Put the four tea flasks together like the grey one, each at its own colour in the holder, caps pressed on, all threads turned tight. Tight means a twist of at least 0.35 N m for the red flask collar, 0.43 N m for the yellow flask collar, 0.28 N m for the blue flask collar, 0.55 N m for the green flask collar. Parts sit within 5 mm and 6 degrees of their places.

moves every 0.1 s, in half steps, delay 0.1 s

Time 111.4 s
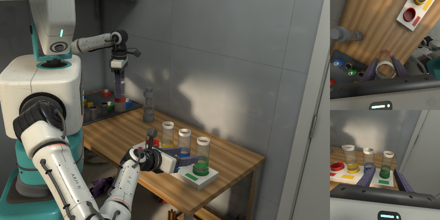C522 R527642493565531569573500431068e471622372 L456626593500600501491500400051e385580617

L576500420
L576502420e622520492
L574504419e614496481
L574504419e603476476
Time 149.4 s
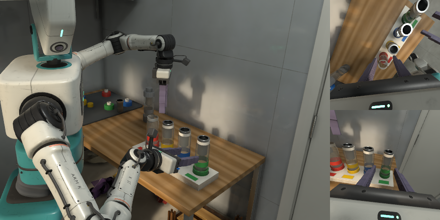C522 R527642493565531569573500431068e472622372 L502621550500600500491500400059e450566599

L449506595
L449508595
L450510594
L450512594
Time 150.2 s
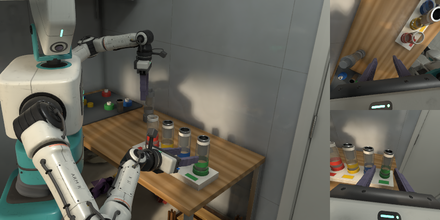C522 R527642493565531569573500431068e472622372 L481625591501600500491500400059e415575618

L449512593
L449514593
L450514594
L450514594
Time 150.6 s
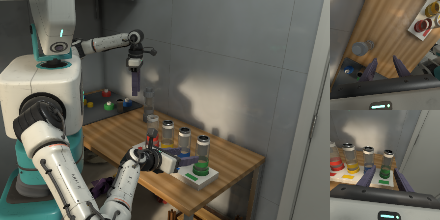C522 R527642493565531569573500431068e472622372 L469628612500600500491500400059e399580619

L449516593
L449520593
L450522591
L451526589
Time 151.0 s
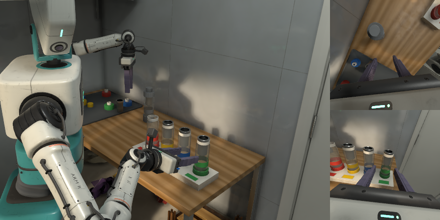C522 R527642493565531569573500431068e472622372 L458632632500600499491500400059e388582618

L451532587
L455538580e482508495
L461542570e488510496
L470546552
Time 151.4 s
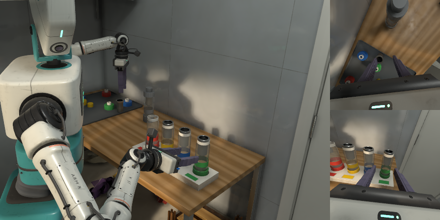C522 R527642493565531569573500431068e472622372 L448639650500600499491499400059e382584617

L480544534
L488536519
L496526507
L499516502
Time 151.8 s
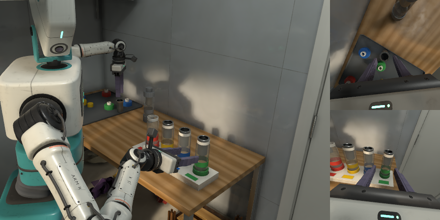C522 R527642493565531569573500431068e472622372 L444648657500600500491500400059e381585616

hold
hold
hold
hold
L502512501
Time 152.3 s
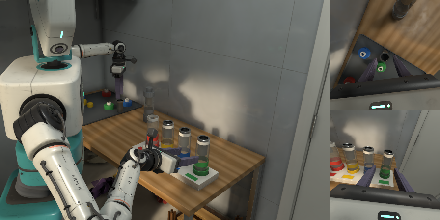C522 R527642493565531569573500431068e472622372 L444649657500600500491500400059e381585616

L502524501
L500528500
L501528498
L501522498
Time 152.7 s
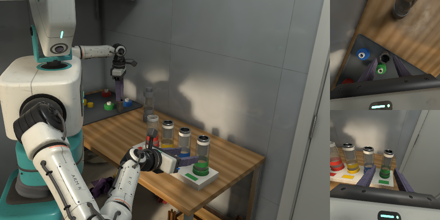C522 R527642493565531569573500431068e472622372 L444654657500600500491500400059e381585616

L500514500
hold
L500502500
L500500500500500500473
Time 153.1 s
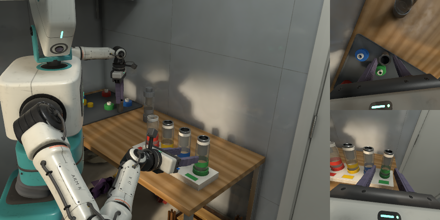C522 R527642493565531569573500431068e472622372 L444656657500600500491500400059e381585616

hold
hold
hold
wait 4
L505478491
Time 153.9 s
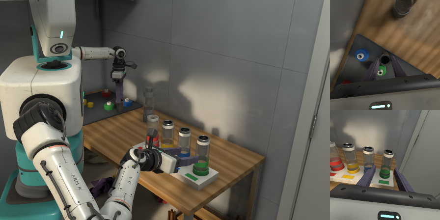C522 R527642493565531569573500431068e472622372 L444656657500600500491500400043e381585616

L510454481
L524442459
L536442436
L543444423
